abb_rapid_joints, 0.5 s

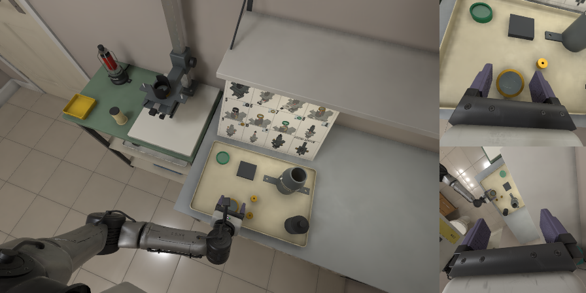R joints 125 6 -92 57 -59 100 -21, 554 18 711, 6 15 -99, 97 -23 2, 94. L joints 7 19 -73 106 -41 -80 -97, 332 29 53, 81 6 -59, 7 -100 0, 70. Torso joints 631. Base. Head 24 66. Camera 214 24 817, 37 17 -91, 41 -91 0
T_ROB_R: MoveAbsJ [124.6,6.1,-92.5,57.4,-58.5,99.8,-20.5], vmax, fine, tool0;
T_ROB_R: g_MoveTo 94.0;
T_ROB_L: MoveAbsJ [7.2,19.2,-73.2,105.7,-41.0,-79.7,-96.7], vmax, fine, tool0;
T_ROB_L: g_MoveTo 70.3;
Set_torso [631.2];
Set_base [0.0,0.0,0.0];
Set_head [24.1,66.0];

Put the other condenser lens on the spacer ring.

T_ROB_L: MoveAbsJ [7.1,19.0,-73.3,103.8,-41.3,-78.3,-95.5], vmax, fine, tool0;
T_ROB_L: g_MoveTo 30.3;
